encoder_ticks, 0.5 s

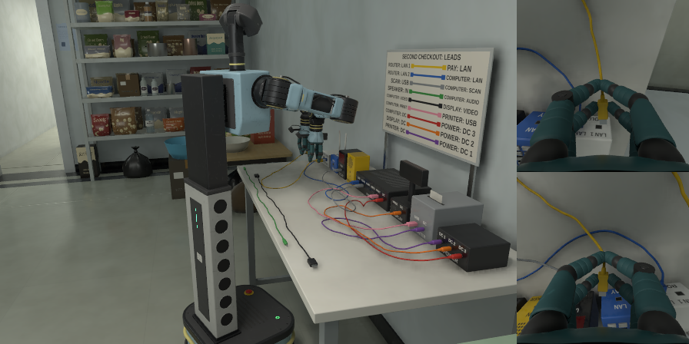R joints 73 20 -92 92 77 -83 12, 434 -19 74, -4 2 -100, 50 87 0, 0, tips 19 -2 130, 19 7 130, -19 13 130, -19 -12 130. L joints 70 30 -84 85 74 -87 -53, 495 121 74, -4 1 -100, 30 95 0, 0, tips 19 2 130, 19 -7 131, -19 -12 130, -19 13 130. Torso joints 769. Base. Camera -764 -1388 560, 52 80 -29, 83 -55 -3
2882,2276,1003,3092,2919,1107,2188,0,19,-2,130,19,7,130,-19,13,130,-19,-12,130,2839,2392,1098,3019,2893,1064,1449,0,19,2,130,19,-7,131,-19,-12,130,-19,13,130,769,0,0,2048

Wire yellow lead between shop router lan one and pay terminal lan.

2864,2210,977,2987,2910,1149,2081,0,19,26,109,19,-34,94,-19,-29,97,-19,29,97,2815,2371,1081,2973,2874,1100,1374,0,18,-28,107,19,36,92,-19,30,97,-19,-29,98,769,0,0,2048
